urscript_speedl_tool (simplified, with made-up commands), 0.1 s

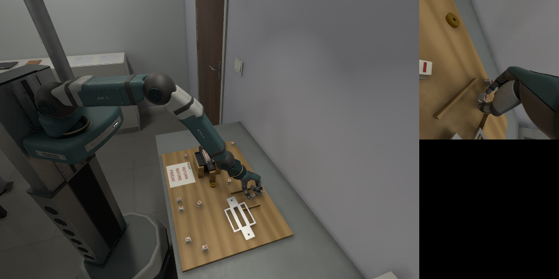R 195 733 559, 17 92 -35, 91 -1 41, 15, tips 15 26 125, 15 68 126, 7 44 74. Base. Camera 773, 0 61 79, 100 -1 0

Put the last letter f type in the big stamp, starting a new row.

speedl(in_tool([0.003, -0.011, -0.001, 0.34, 1.31, 1.70]), a=5)
rq_move(216)
set_thumb([0.000, 0.000, 0.000])
set_index([0.000, 0.000, 0.000])
set_middle([0.000, 0.000, 0.000])
set_base([0.000, 0.000, 0.00])
